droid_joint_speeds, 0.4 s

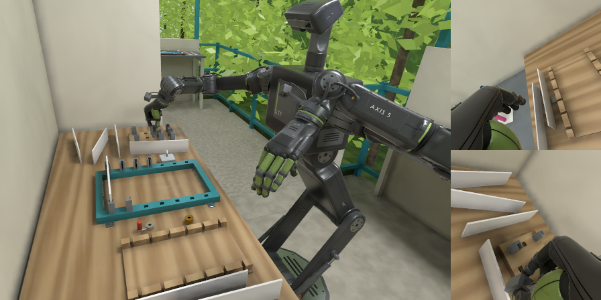R joints 63 58 -60 106 41 -106 94, 494 -379 966, -2 -1 -100, 50 -87 0, 6, tips 15 31 124, 16 59 126, 6 45 65, -10 42 58, -22 41 52. L joints 106 89 -78 138 78 -92 62, 349 338 1106, -1 1 -100, -97 -25 1, 96, tips 15 12 123, 21 -106 124, 4 -106 125, -13 -107 122, -28 -104 102. Torso joints 436. Base. Camera 687 793 1434, -38 -82 -43, -92 39 7

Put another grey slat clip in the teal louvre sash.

[0.16, -0.46, -0.21, 0.00, -0.07, 0.03, -0.16, 1.00, 0.000, 0.000, 0.000, 0.000, 0.000, 0.000, 0.000, 0.000, 0.000, 0.000, 0.000, 0.000, 0.000, 0.000, 0.000, -0.01, 0.00, 0.00, 0.00, -0.01, 0.01, 0.00, 0.00, 0.000, 0.000, 0.000, 0.000, 0.000, 0.000, 0.000, 0.000, 0.000, 0.000, 0.000, 0.000, 0.000, 0.000, 0.000, 0.003, 0.000, 0.000, 0.000]
